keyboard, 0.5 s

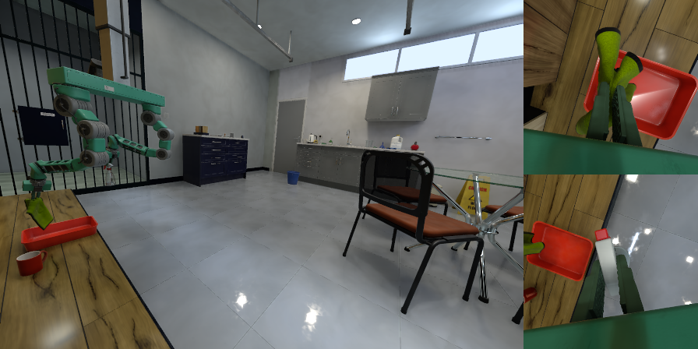R -1290 302 1469, -37 93 3, 7 0 100, 17. L -1459 489 1095, -36 93 6, 53 15 84, 7. Base. Camera 879, 1 19 98, 100 -7 0

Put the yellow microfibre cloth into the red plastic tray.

R> a4 f63 s74 k1 q8 x5 L> d20 f102 s6 k2 e3 x2
